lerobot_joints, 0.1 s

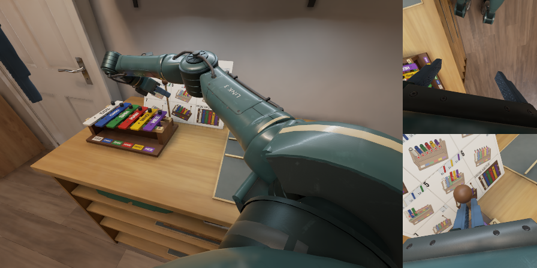R joints 100 25 -110 45 -116 108 112, 598 -422 172, -14 -74 -66, -98 18 1, 7. L joints 144 11 -102 83 -38 97 -111, 352 -2 369, 0 0 -100, 0 100 0, 110. Torso joints 343. Base. Head -48 38. Camera 86 -64 443, 52 -59 -62, -75 -67 0
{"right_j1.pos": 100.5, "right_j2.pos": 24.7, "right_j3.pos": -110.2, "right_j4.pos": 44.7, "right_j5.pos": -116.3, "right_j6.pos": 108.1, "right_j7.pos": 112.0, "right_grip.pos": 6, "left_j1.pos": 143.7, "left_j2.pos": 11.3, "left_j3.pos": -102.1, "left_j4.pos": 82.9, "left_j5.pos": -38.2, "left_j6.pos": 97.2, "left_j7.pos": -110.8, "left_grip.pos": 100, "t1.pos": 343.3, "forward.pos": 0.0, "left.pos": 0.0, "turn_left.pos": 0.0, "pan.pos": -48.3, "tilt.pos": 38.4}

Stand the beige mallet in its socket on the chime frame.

{"right_j1.pos": 100.4, "right_j2.pos": 24.8, "right_j3.pos": -110.1, "right_j4.pos": 45.1, "right_j5.pos": -116.3, "right_j6.pos": 108.2, "right_j7.pos": 112.2, "right_grip.pos": 0, "left_j1.pos": 143.6, "left_j2.pos": 11.3, "left_j3.pos": -102.1, "left_j4.pos": 82.9, "left_j5.pos": -38.2, "left_j6.pos": 97.2, "left_j7.pos": -110.8, "left_grip.pos": 100, "t1.pos": 343.3, "forward.pos": 0.0, "left.pos": 0.0, "turn_left.pos": 0.0, "pan.pos": -48.2, "tilt.pos": 38.3}
